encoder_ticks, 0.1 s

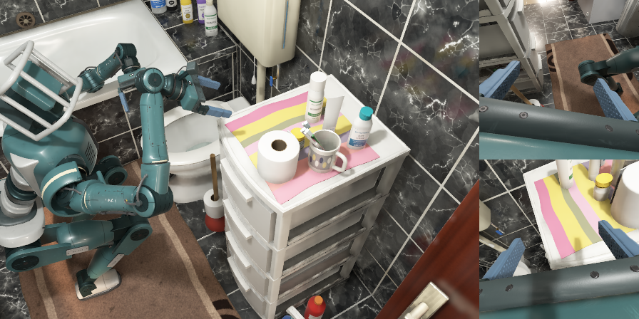R joints 123 48 -65 93 -114 104 45, 506 -305 1036, 83 -18 -52, -21 -98 1, 110. L joints 51 40 -24 118 -67 84 -46, 366 77 762, -12 -86 -49, -93 27 -25, 110. Torso joints 22. Camera 147 -1082 1844, 29 55 -78, 88 -48 -1
3448,2590,1311,3102,747,3228,2558,110,2625,2502,1772,3389,1280,3006,1523,110,22

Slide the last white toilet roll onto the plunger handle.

3453,2642,1312,3074,733,3230,2500,110,2625,2502,1772,3389,1280,3007,1523,110,22
